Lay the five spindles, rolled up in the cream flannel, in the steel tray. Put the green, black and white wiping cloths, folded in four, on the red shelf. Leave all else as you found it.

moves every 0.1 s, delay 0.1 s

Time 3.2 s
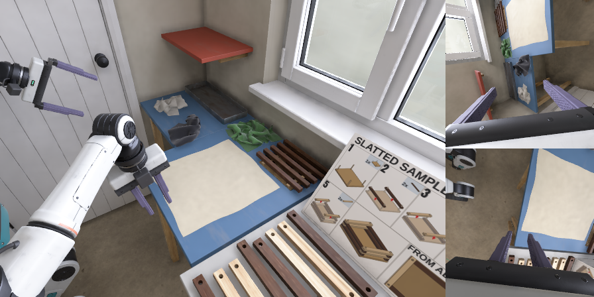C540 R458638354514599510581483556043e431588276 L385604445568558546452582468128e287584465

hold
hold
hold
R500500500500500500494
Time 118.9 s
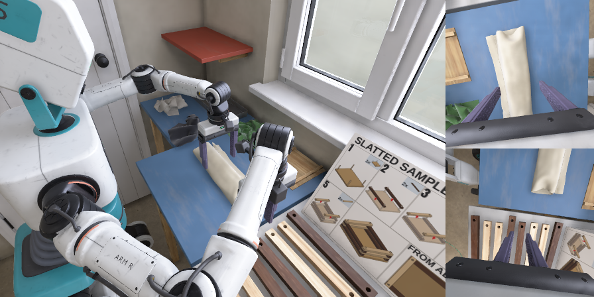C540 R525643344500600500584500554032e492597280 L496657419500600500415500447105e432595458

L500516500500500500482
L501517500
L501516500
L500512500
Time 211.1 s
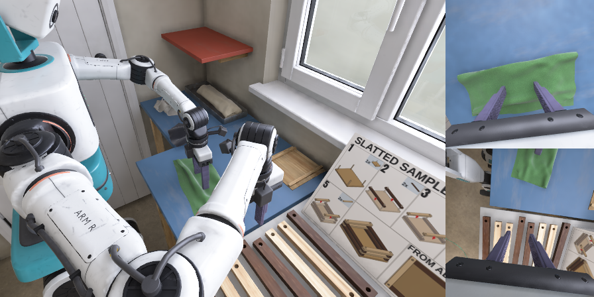C540 R517639339500600499585500553050e486570271 L480673411500600500542500409075e428589463

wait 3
L500501500500500500492
L500502500
hold
R500500500 L500503500
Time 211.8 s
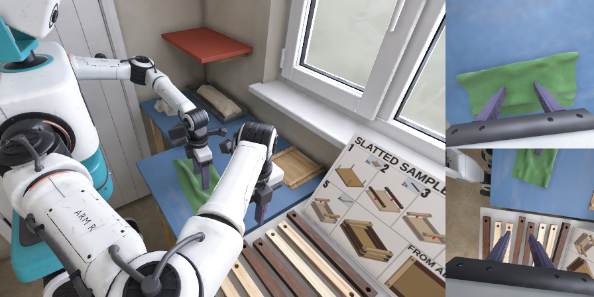C540 R517639339500600499585500553050e486570271 L480674411500600500542500409075e428589463

hold
L499504501
L499504501500500500495
hold
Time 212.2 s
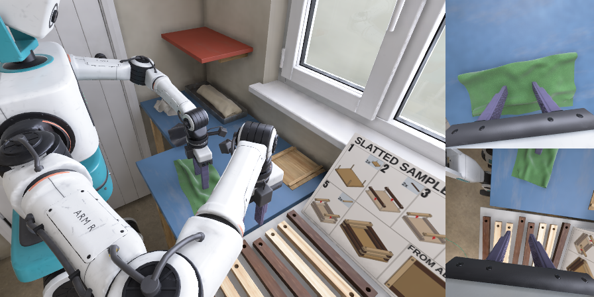C540 R517639339500600499585500553050e486570271 L480674411501600500542500409062e428589463

L500503500
hold
L499504500499500500492
hold
hold
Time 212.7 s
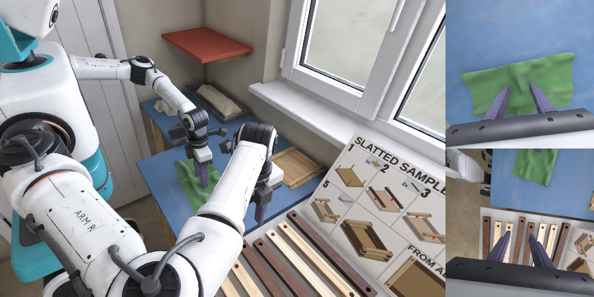C540 R517639339500600499585500553050e486570271 L480674411501600500542500409055e428589463

L499503500
L499503500500500500495
hold
L500504500
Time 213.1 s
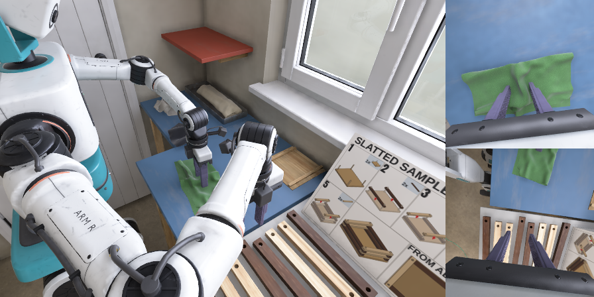C540 R517639339500600499585500553050e486570271 L480674411501600500542500409049e428589464

hold
L499504500500500501492
hold
L499503500
hold
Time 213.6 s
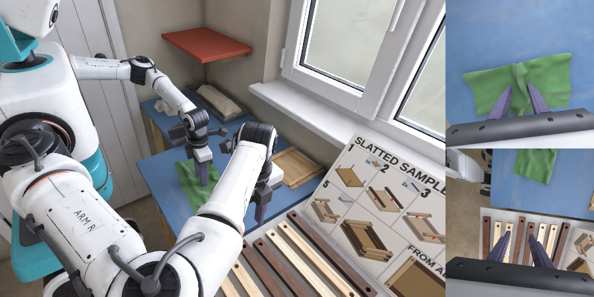C540 R517639339500600499585500553050e486570271 L480674411500600500542500409042e428589463

L499504500500500500495
hold
hold
L499503500
L499503500500500500492
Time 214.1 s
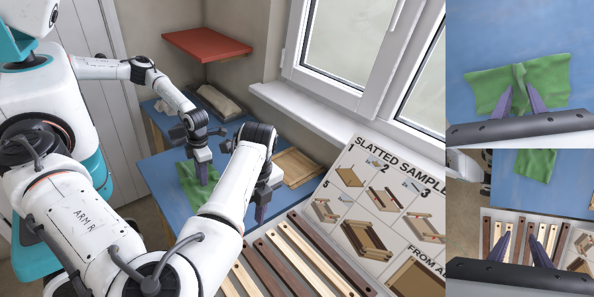C540 R517639339500600499585500553050e486570271 L480674411501600500542500409037e428589463

hold
L500504500
hold
L499504501499500500494
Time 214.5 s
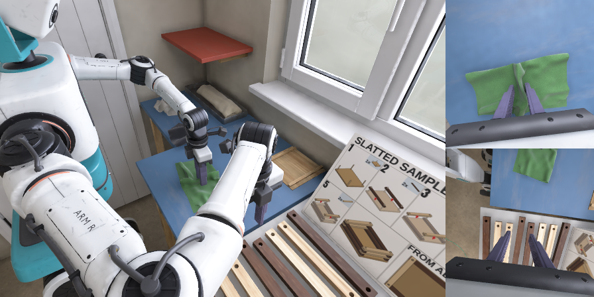C540 R517639339500600499585500553050e486570271 L480674411501600500542500409029e428589463

hold
hold
hold
L499504500500500501494
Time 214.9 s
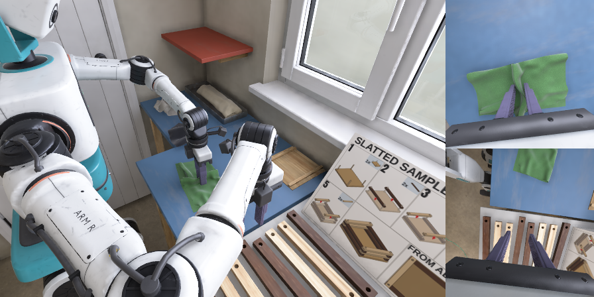C540 R517639339500600499585500553050e486570270 L480674411501600499542499409023e428589464

hold
hold
hold
L500504500500499500493
hold
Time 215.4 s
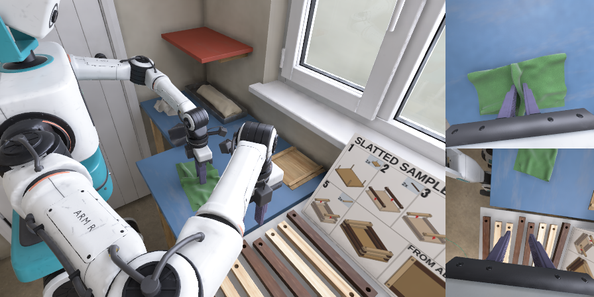C540 R517639339500600499585500553050e486570271 L480674411500600499542499409018e428589464

hold
hold
L499504500500500500496
hold
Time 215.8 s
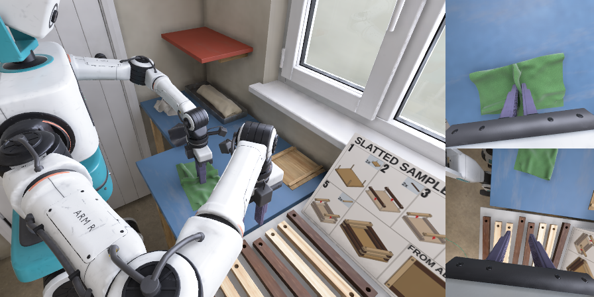C540 R517639339500600499585500553050e486570271 L480674411501600499542499409007e428589463

L499503501
hold
L499504501
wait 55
L500501500
L499502501
L499501501
L499500501
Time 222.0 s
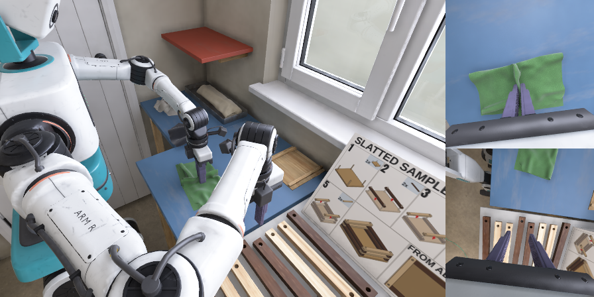C540 R517639339500600499585500553050e486570271 L480674411501600499542499409007e428589464

L500500500500500501495
L500500500
hold
hold
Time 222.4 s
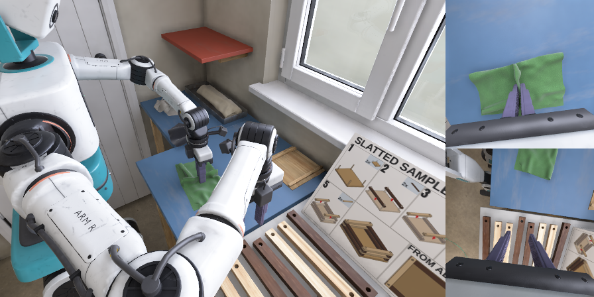C540 R517639339500600499585500553050e486570271 L480673411500600499542499409006e428589464

hold
hold
hold
L500494500
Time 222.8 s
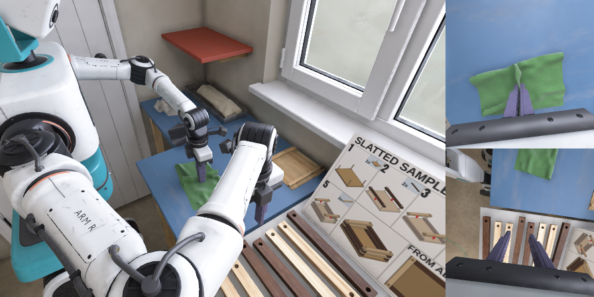C540 R517639339500600499585500553050e486570271 L480673411500600499542499409004e428589464

L500487500
L500482500
L499479500
L499477500501500500500
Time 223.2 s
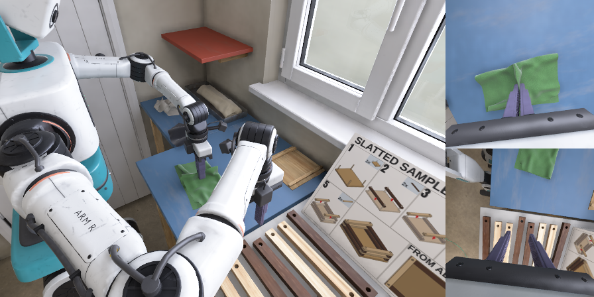C540 R517639339500600499585500553050e486570271 L480668411500600499542499409004e428587464

L500476500
L500476500
L500477501
L500477502500501500500
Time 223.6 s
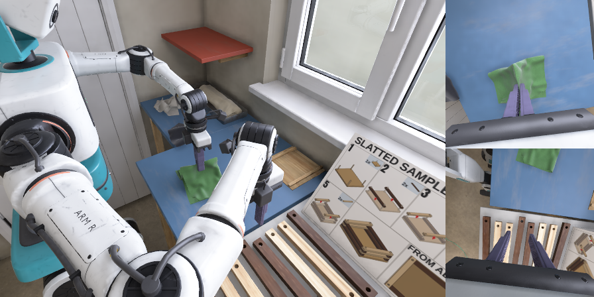C540 R517639339500600499585500553050e486570271 L480657411501600500542500409004e428581466

L499477503500503500500
L500477504500504500500
L500478503500504501500
L500477504500504501500
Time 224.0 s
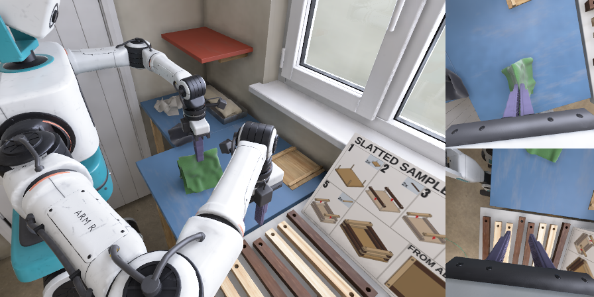C540 R517639339500600499585500553050e486570271 L480647413501600500538500408004e428576467

L499478505500505500500
L497479509501507499500
L496480511502509498500
L496481513503511497500
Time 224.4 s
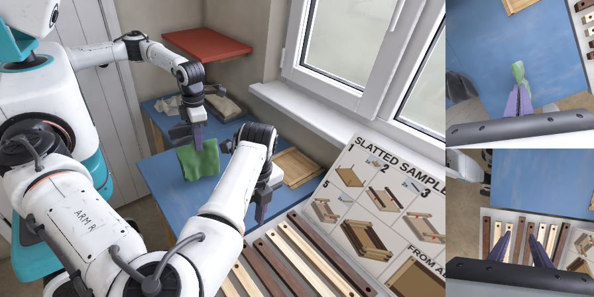C540 R517639339500600499585500553050e486570271 L479637416502600501529501404004e427571469

L496482515503512497500
L497482515503512497500
L496482514503512498500
L496482514503513498500
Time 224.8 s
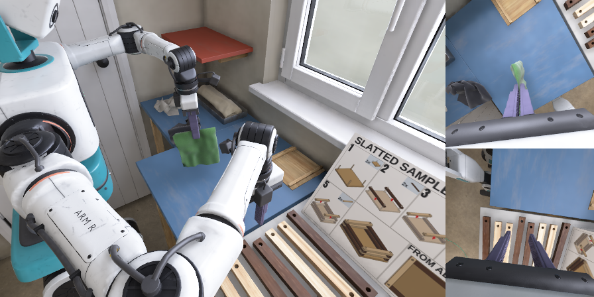C540 R517639339500600499585500553050e486570271 L477629422507600505512504401004e423566474

L496483514503512497500
L497486511502509497500
L498491507502506499500
L499496503
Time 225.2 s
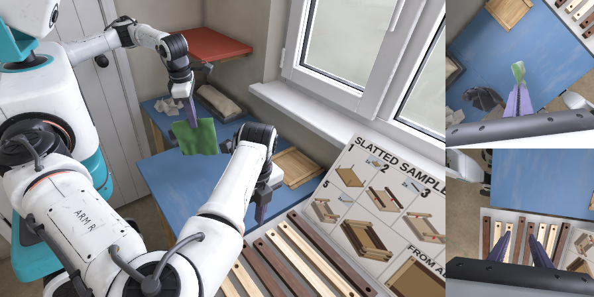C540 R517639339500600499585500553050e486570271 L475622427512599507497507400004e418562479

hold
hold
hold
L500500500
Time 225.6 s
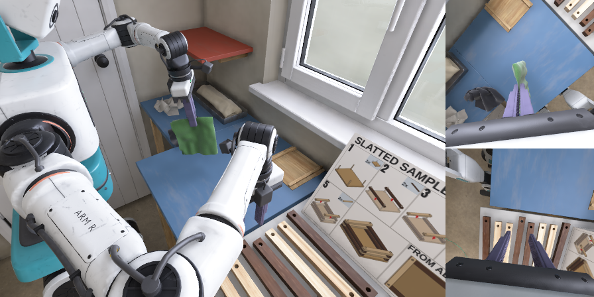C540 R517639339500600499585500553050e486570270 L475622428512599508496508400004e418561479

L500500500500501500500
hold
hold
hold
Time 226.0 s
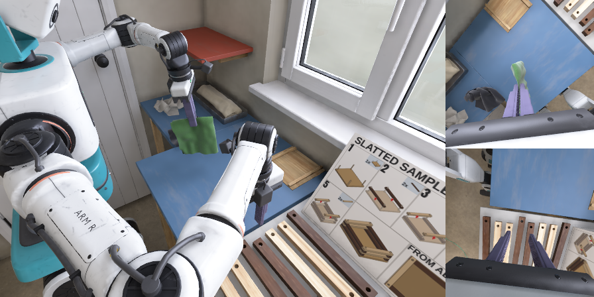C540 R517639339500600499585500553050e486570271 L475622428512599508495508400004e418561479

hold
hold
hold
hold
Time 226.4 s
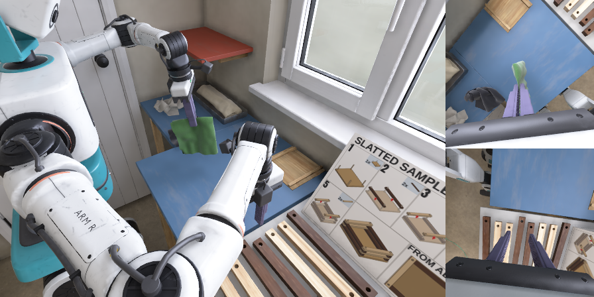C540 R517639339500600499585500553050e486570271 L475622428512599508495508400004e418561479

hold
hold
hold
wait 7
L497493507501502499500
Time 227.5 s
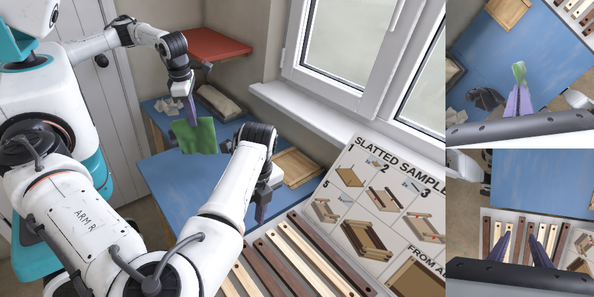C540 R517639339500600499585500553050e486570271 L475622428512599508495508400004e418561479

L495486514503505498500
L493479521504508497500
L491476525506509497500
L490474527506510497500
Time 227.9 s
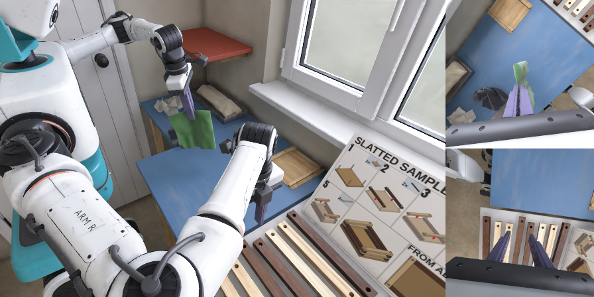C540 R517639339500600499585500553050e486570271 L473616433515598510489512401004e414558482

L490474527506510498500
L491474527506510498500
L491474526506510497500
L490474526506509497500
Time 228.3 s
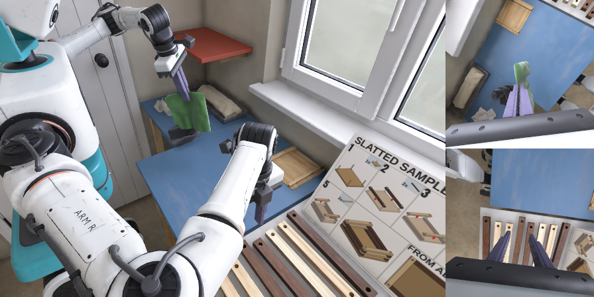C540 R517639339500600499585500553050e486570271 L469605445522596516475522406004e404553488

L490474527506509497500
L491475526506510497500
L491474526506510497500
L491474526507510497500
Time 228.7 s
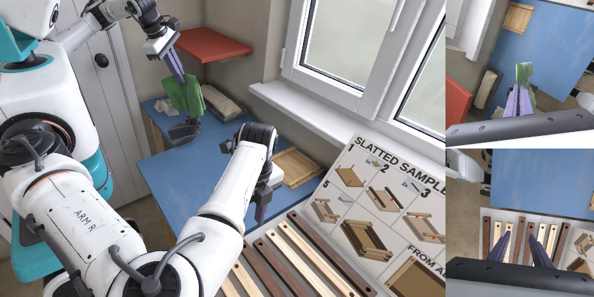C540 R517639339500600499585500553050e486570270 L465595455529594521464530412004e393550493

L490474526507510497500
L491474527506509497500
L492474527506509497500
L494475527506509497500e476497504
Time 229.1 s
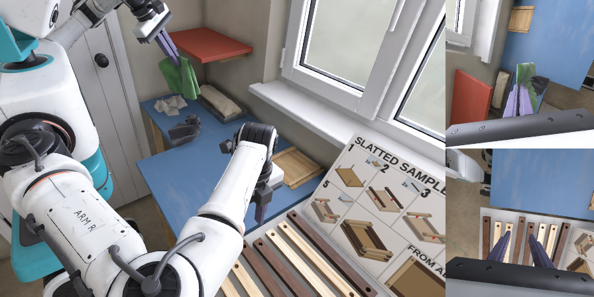C540 R517639339500600499585500553050e486570270 L460582468538589525452541423004e381549496

L497477528506508497500
L502480531507507497500
L507482533508506497500
L510483534507506497500
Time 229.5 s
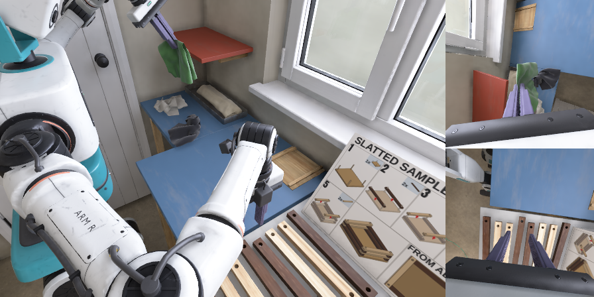C540 R517639339500600499585500553050e486570270 L459572481545585528445550433004e372549498

L510483534507506497500
L510483534508506497500
L510483534508505497500
L510483533507505497500
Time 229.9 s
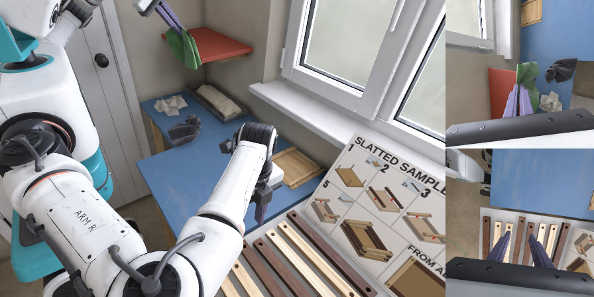C540 R517639339500600499585500553050e486570270 L463564496551580532442559444004e370550498

L510483533507506497500
L510483534508506496500
L509484533507505496500
L507487525506504497500
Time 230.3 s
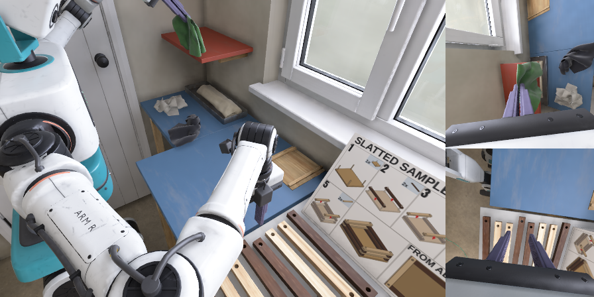C540 R517639339500600499585500553050e486570271 L467557510557574535440567456004e369550499

L505491516504503498500
L502495508
L501498502501500500500
hold
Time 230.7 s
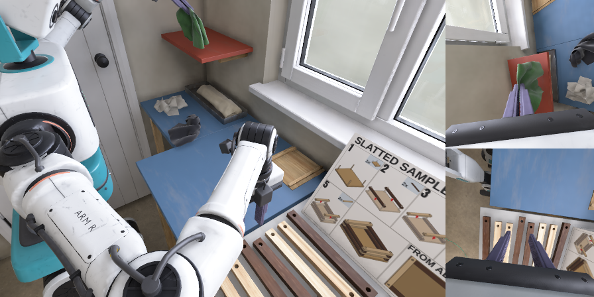C540 R517639339500600499585500553050e486570271 L469553518560571537440571462004e368550499

hold
hold
hold
hold
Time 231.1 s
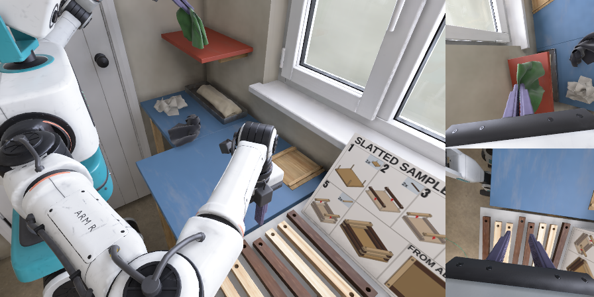C540 R517639339500600499585500553050e486570271 L469553518560571537440571463004e369550499

hold
hold
hold
hold
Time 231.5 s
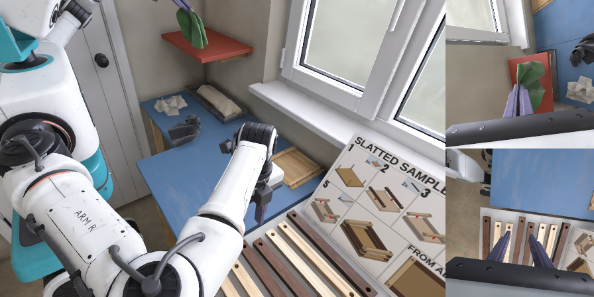C540 R517639339500600499585500553050e486570271 L469553518560571537440571462004e369550499

hold
hold
hold
hold
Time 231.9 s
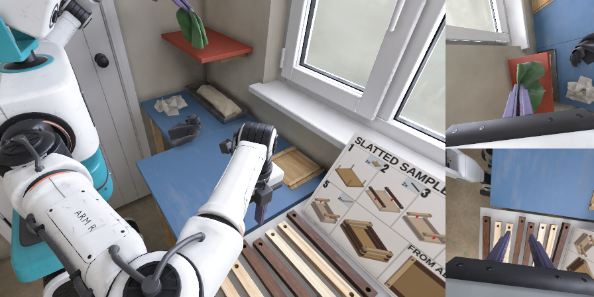C540 R517639339500600499585500553050e486570271 L469553518560571537440571462004e369550499

hold
hold
L507501504
L516502509501500499500
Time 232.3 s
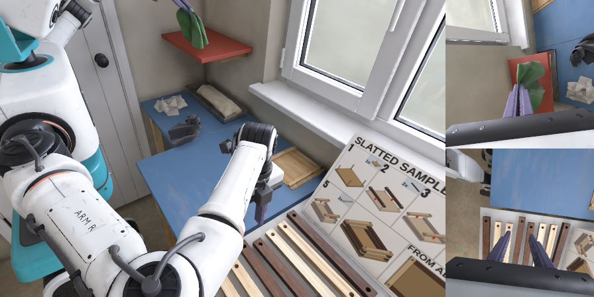C540 R517639339500600499585500553050e486570271 L469553518560571537440571462004e369550499

L524504514501500498500
L528504516502500498500e517498497
L530504517502500498500e519497496
L530503517502500498500
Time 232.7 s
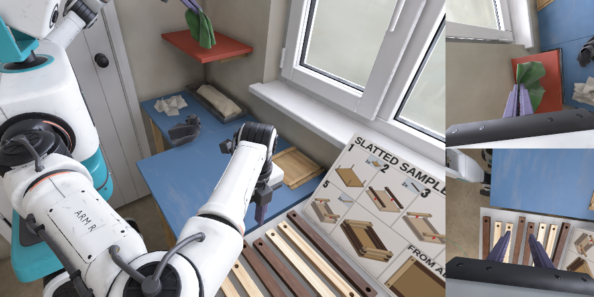C540 R517639339500600499585500553050e486570271 L479555524561570538441572463004e375550498

L530504517501500498500
L530504518502500498500
L530504518502500497500
L530504517502500497500
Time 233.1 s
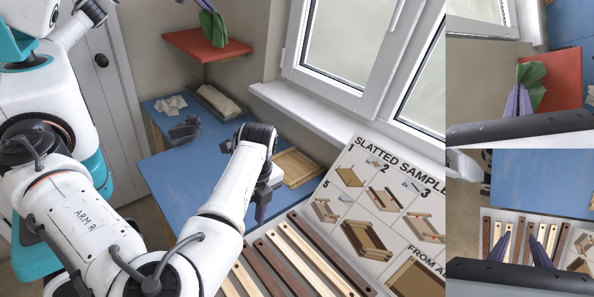C540 R517639339500600499585500553050e486570271 L492556532562568539442573464004e386549495

L530503517
L529503517502500498500
L523503513
L515502509
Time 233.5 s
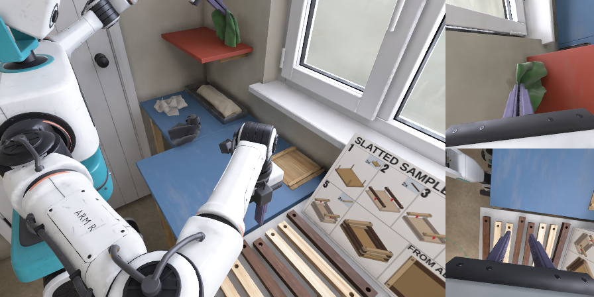C540 R517639339500600499585500553050e486570271 L504558539564566540444575465004e398548490

L506503503
L498506498501500499500
L493508496
L490509495
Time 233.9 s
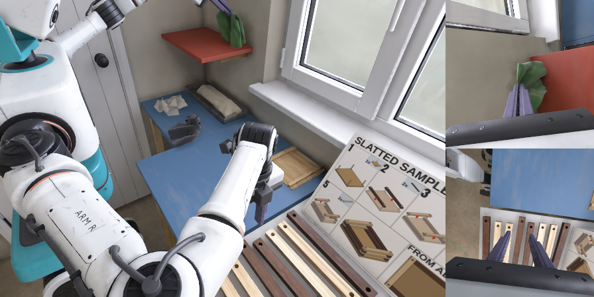C540 R517639339500600499585500553050e486570271 L508560541565564541445577466004e401549489

L489509493
L488507493
L487505493
L487505492
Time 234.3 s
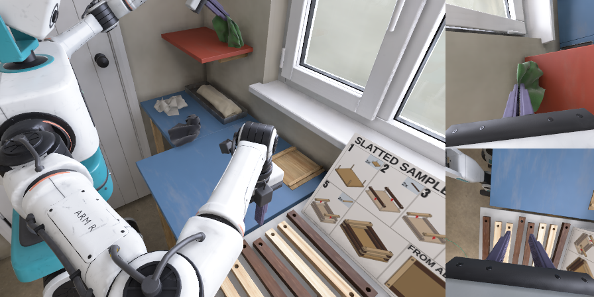C540 R517639339500600499585500553050e486570271 L503563538565564541446577466004e393552493

L487507492
L488508493500500499500
L490509493
L491509494501500498500
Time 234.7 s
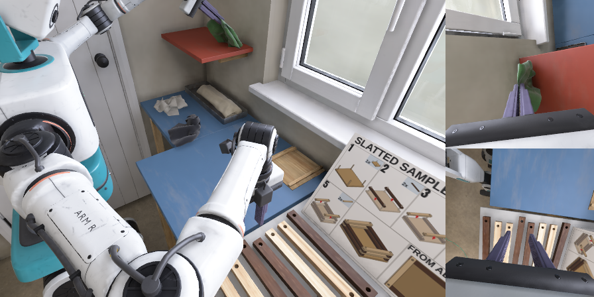C540 R517639339500600499585500553050e486570270 L498566535565564541446577466004e386555497

L491510494502500497500
L491511495
L491511495501501498500
L491511494502501497500
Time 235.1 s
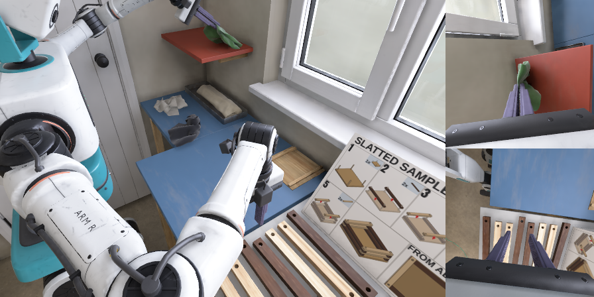C540 R517639339500600499585500553050e486570270 L493571532568560542449580468004e379559499

L491511494502500497500
L491510494501500498500
L491511495501500498500
L491510495502500498500
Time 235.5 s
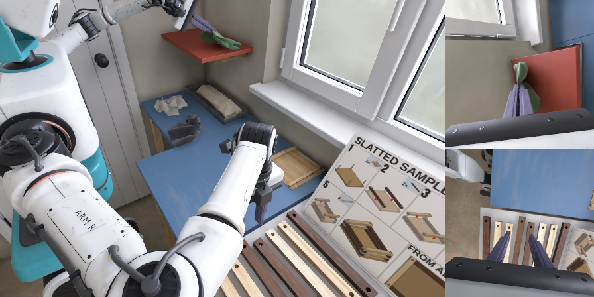C540 R517639339500600499585500553050e486570271 L489575530570557544452582470004e371562501

L491510494501500497500
L491511494501500497500
L490510495502500498500
L490510495502500498500
